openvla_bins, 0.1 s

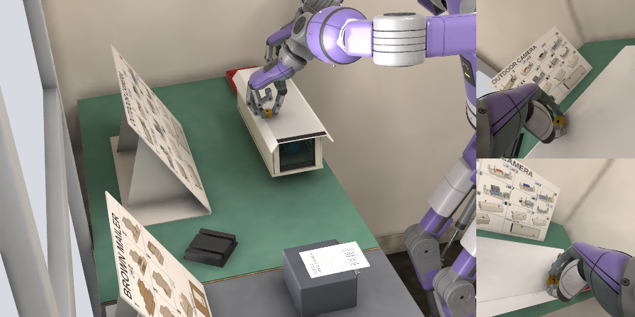R 113 -225 1919, 5 85 52, -93 -16 34, 15, tips 16 31 124, 25 61 125, 5 60 126, -10 43 56. L 67 -111 1744, 6 85 52, 100 -3 -7, 14, tips 19 -30 124, 25 -61 126, 5 -57 125, -10 -43 55. Base. Camera 959, -6 -85 -53

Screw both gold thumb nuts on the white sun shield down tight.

127 129 127 128 128 129 1 128 128 128 128 128 128 128 128 128 128 128 128 128 129 128 128 128 128 2 128 128 128 128 128 128 128 128 128 128 128 128 128 128 128
